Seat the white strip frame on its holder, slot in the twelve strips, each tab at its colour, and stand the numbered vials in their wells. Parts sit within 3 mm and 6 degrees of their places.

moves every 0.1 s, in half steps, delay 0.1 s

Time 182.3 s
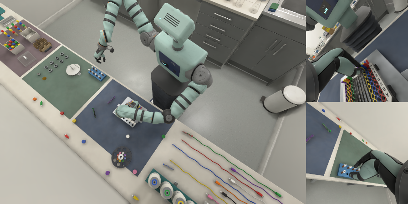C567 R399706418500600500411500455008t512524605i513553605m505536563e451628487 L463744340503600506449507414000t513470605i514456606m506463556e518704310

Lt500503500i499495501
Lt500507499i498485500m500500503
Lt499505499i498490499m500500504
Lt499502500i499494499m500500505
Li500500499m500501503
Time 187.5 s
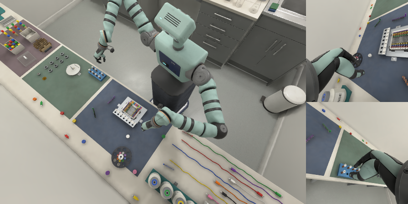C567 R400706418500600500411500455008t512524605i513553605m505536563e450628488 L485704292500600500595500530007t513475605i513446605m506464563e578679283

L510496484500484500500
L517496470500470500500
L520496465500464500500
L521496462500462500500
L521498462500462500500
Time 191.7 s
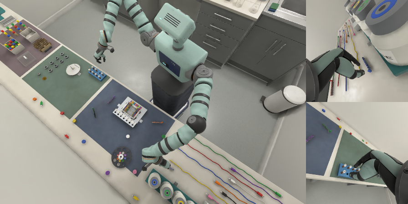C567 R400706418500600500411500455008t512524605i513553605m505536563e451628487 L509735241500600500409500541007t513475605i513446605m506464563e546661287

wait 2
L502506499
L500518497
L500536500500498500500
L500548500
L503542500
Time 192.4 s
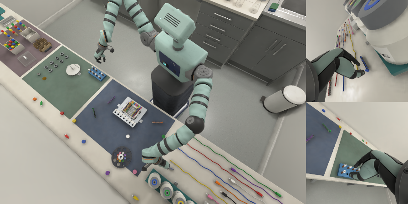C567 R400706418500600500411500455008t512524605i513553605m505536563e451628487 L509740241500600500409500540007t513475605i513446605m506464563e544665287

L503528503
L503514500
hold
hold
hold
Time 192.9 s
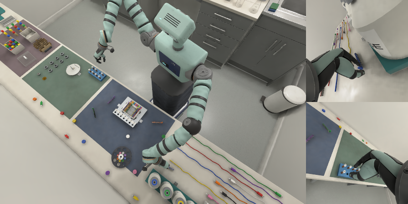C567 R400706418500600500411500455008t512524605i513553605m505536563e451628487 L509748241500600500408500540007t513475605i513446605m506464563e543670287

Lt500495500i500505500
hold
Lt500495500i500505500
Lt500495500i501505500
Lt500495500i501505500
Lt500495500i501506500
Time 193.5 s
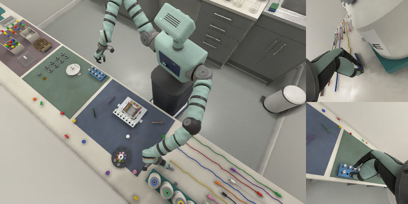C567 R400706417500600500411500455008t512524605i513553605m505536563e451628487 L509748241500600500408500540000t513470605i513452606m506464563e543670287

Lt500498499i500504499
Lt501495498i501505498m500500499
Lt501494498i501506498m500500497
Lt501493498
L501492502t500493498m500500497
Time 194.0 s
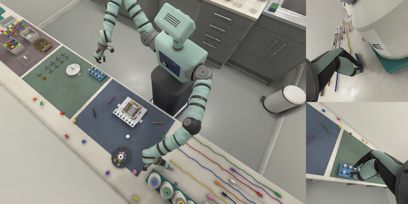C567 R400706417500600500411500455008t512524605i513553605m505536563e451628487 L509748241500600500408500540000t513468605i514455606m506464562e543670287

L501486502i501506498m500500497
L503474503
L504458502
L503456500t501494498m500499498
L501466502
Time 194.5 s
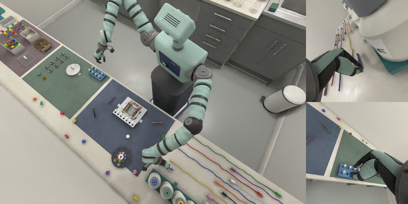C567 R400706417500600500411500455008t512524605i513553605m505536563e451628487 L509743241500600500408500540000t512467604i514455606m506464558e544666287

L501478502
L503490500
hold
hold
hold
R503492503 L503484503
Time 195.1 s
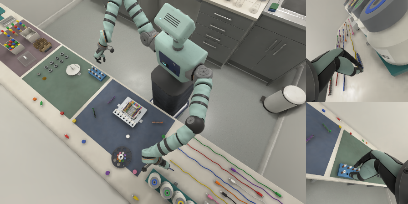C567 R400706417500600500411500455008t512524605i513553605m505536563e451628487 L509738241500600500408500540000t513467604i514455606m506463556e545663287

R503488503 L501466502
R501486502e498504504 L501440502
R503486500e495510507 L504418502
Re495508507 L503404500e505446512
R503496503 L501400502
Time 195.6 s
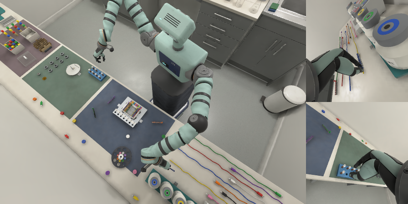C567 R400704417500600500411500455008t512524605i513553605m505536563e452628488 L509726241500600500408500540000t513467604i514455606m506463556e547656288

L501402502
L501412502
L501434502
L503458500
L503480500
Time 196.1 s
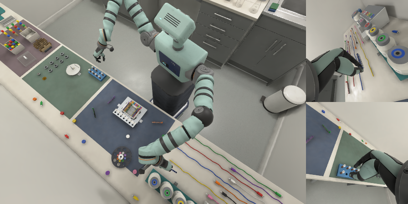C567 R400704418500600500411500455008t512524605i513553605m505536563e452628489 L509702241500600500408500540000t513467604i514455606m506463556e548644292

hold
L501498502
hold
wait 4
R503498503 Lt502494499
hold
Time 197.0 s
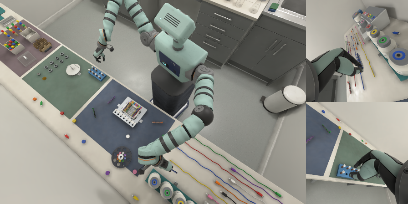C567 R400704418500600500411500455008t512524605i513553605m505536563e452628489 L509700241500600500408500540000t513467604i514455606m506463556e548643292

R501496502
hold
B496498498
B485492491
B472485483
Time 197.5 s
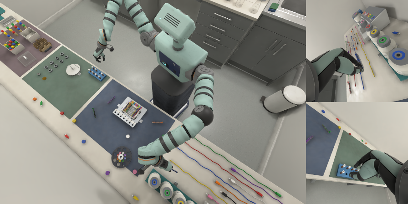C567 R400704418500600500411500455008t512524605i513553605m505536563e452628489 L509700241500600500409500540000t513467605i514455606m506463556e548643293

B463481478
B460480478
B466483481
B478489487
hold
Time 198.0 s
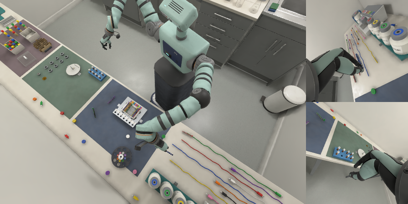C567 R409703451500600499408499462008t512524605i513553605m505536563e466628515 L504698266500600499412500547000t513467605i514455606m506463556e547643312

hold
hold
hold
hold
hold
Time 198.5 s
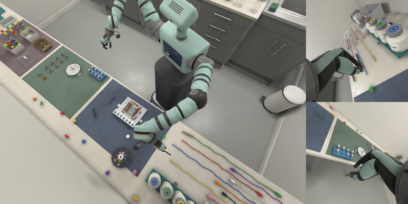C567 R408704449501600501407501463008t512524605i513553605m505536563e466628517 L502701264501600501412500548000t513467605i514455606m506463556e546643313

hold
hold
hold
hold
L497496513500504500500
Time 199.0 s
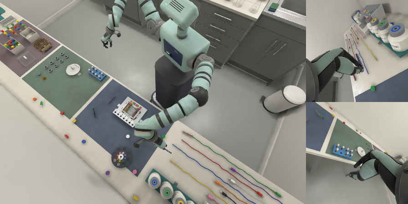C567 R409704451500600500407500463008t512524605i513553605m505536563e467628518 L503700266500600500412500548000t513467605i514455606m506463556e546643314

L489494530499512498500
L475494552497522497500e489478515
L461496569497528497500e482470522
L452498576496532495500
L450496578495534497500
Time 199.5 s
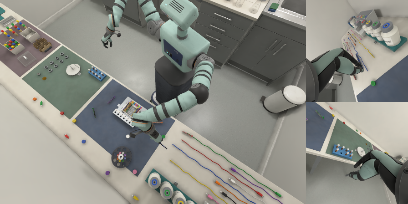C567 R409703451500600500407500463008t512524605i513553605m505536563e467628518 L497700276502600498420503561000t513467605i514455606m506463556e545638317

L453496581496534498500
L455498581497534497500
L454498579495534497500
L454496579495534497500
L453496581496536498500
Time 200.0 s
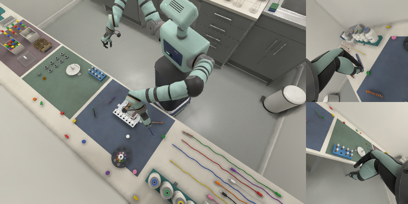C567 R409704451500600500407500463008t512524605i513553605m505536563e467628518 L483700298504600491445510583000t513467605i514455606m506463556e539633323

L453498581496536498500
L454498579494534499500
L454498579494534499500
L454496579494534499500
L454500577496534501500
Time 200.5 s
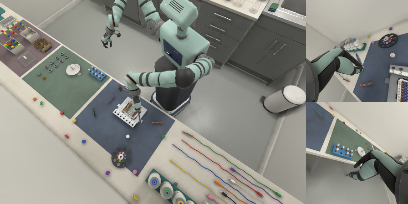C567 R409704452500600500407500463008t512524605i513553605m505536563e467628518 L469700321502599484476516596000t513467605i514455606m506463556e529630332

L456514575496536501500
L461532569496536501500
L471554555494534502500e463544505
L479574541494534502500e468554493
L488584526495536504500e473558489
